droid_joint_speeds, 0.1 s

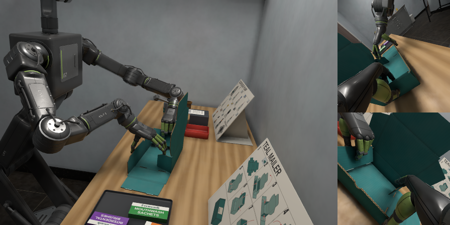R joints 46 39 -71 115 15 -74 67, 477 -102 869, 13 3 -99, 98 11 13, 96, tips 15 -18 120, 21 109 123, 3 113 121, -12 113 118, -28 110 98. L joints 58 29 -65 62 108 -70 -80, 520 96 855, -1 -16 -99, 13 98 -17, 11, tips 15 -30 124, 16 -65 124, 6 -48 72, -10 -41 60, -22 -41 55. Torso joints 457. Base. Camera 634 -1111 1394, -8 94 -32, 99 12 8

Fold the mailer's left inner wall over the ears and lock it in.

[0.00, 0.00, 0.00, 0.00, 0.00, 0.00, 0.00, 0.00, 0.000, 0.000, 0.000, 0.000, 0.000, 0.000, 0.000, 0.000, 0.000, 0.000, 0.000, 0.000, 0.000, 0.000, 0.000, -0.03, -0.01, 0.05, -0.06, 0.06, -0.02, -0.06, 1.00, 0.000, -0.014, -0.001, 0.001, 0.010, -0.002, -0.001, -0.009, -0.001, 0.000, 0.000, 0.000, 0.000, 0.000, 0.000, 0.000, 0.000, 0.000, 0.00]
